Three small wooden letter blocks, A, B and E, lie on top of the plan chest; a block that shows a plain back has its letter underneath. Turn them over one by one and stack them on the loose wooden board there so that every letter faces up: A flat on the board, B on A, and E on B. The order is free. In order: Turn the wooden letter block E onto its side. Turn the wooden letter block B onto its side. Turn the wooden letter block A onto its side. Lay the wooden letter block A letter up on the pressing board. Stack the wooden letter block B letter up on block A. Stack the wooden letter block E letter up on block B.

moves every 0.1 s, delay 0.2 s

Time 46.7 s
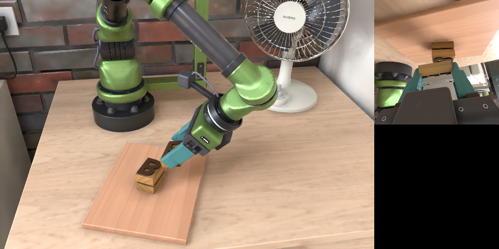C534 R487608389432568527469507405055e472526408

R489511500500502508500
R497511500500501503500
R499508500
R500504500
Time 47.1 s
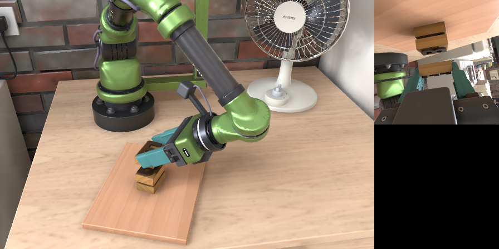C534 R479611389422553532462500408055e475531405

hold
hold
hold
R500501499500499500500
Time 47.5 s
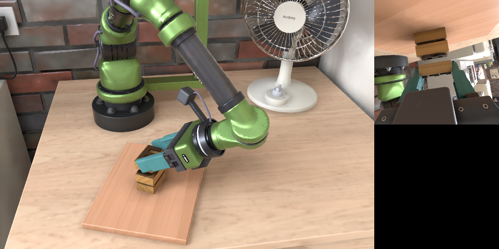C534 R479612389422553533462500408055e475531404

R500503499
R500505500500499500500
R500505500
R500504500
R500503500
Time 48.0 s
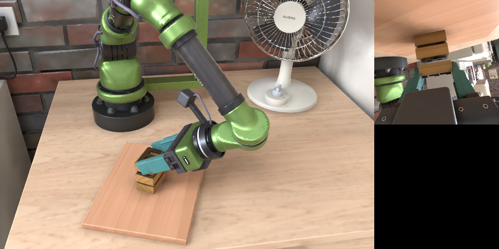C534 R479614389421553532463500407055e476532404

hold
hold
hold
R500500500500500500523
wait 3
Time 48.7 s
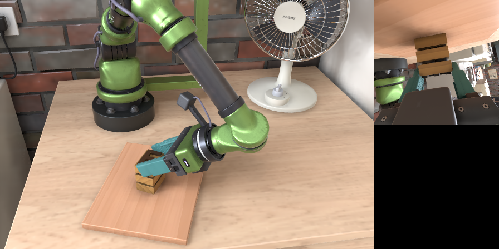C534 R479614389421553532463500407055e476533403

hold
hold
hold
hold
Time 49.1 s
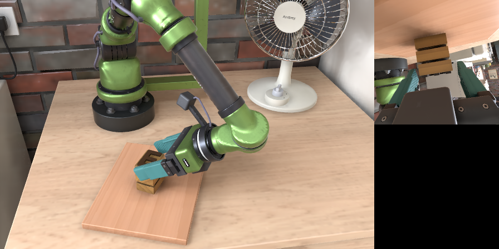C534 R479614389421553532463500407078e476533403

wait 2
R501496500
R503491499
R505483498499500498500e497491506
R507476497498500495516e493486510
R511471496495500489500
R514469495493500483500
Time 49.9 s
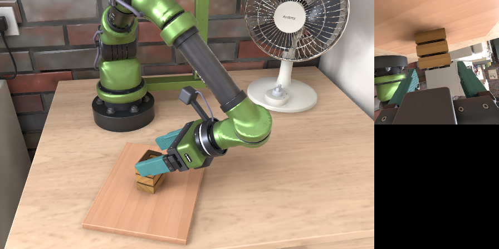C534 R481609388423555531463500407078e474528406

R515468494492500479500
R515470494491500478500
R512477495493500482500
R507485497496500488500
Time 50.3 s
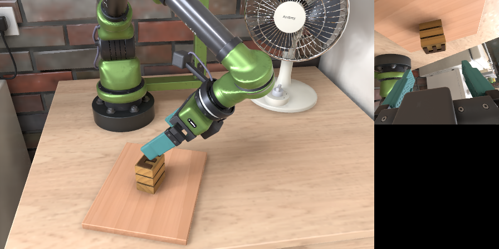C534 R487595386441577524463500407094e465516418

R503493499498500494500
R501498500
hold
hold
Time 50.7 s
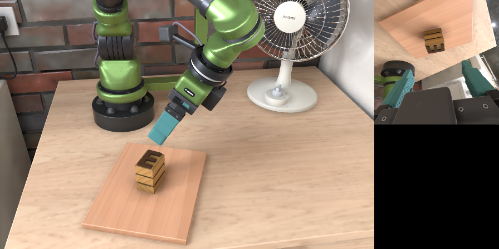C534 R490589385453587519463500407094e462513422

hold
hold
hold
hold
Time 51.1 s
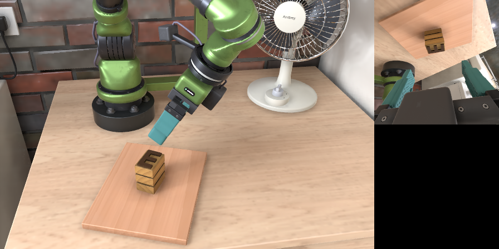C534 R490589385453586519463500407094e462513422

hold
hold
hold
hold
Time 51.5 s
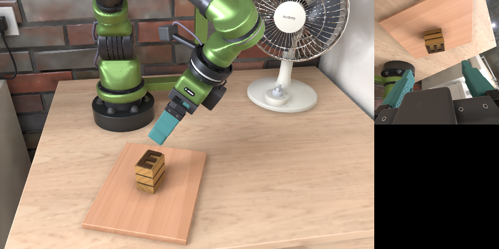C534 R490589385453586519463500407094e462513422

done
